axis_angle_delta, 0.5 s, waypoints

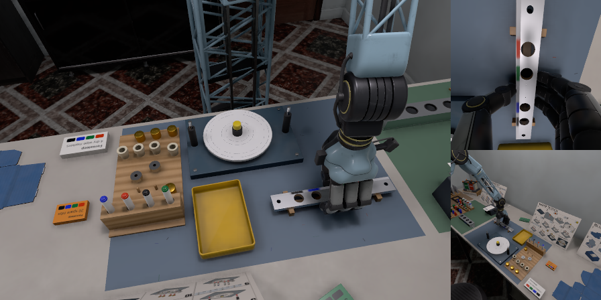R 746 -64 24, 4 -1 -100, 98 -20 4, 33, tips 0 -29 175, 30 27 178, 0 27 178, -30 28 178. Base. Camera 1010 -391 620, -62 18 -77, 34 94 -6

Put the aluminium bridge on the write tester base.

position: -3.4 -1.8 3.9; gripper: 1.8; thumb: 0.0 1.8 -0.6; index: 0.0 -1.0 -0.3; middle: 0.0 -1.0 -0.3; ring: 0.0 -1.0 -0.3
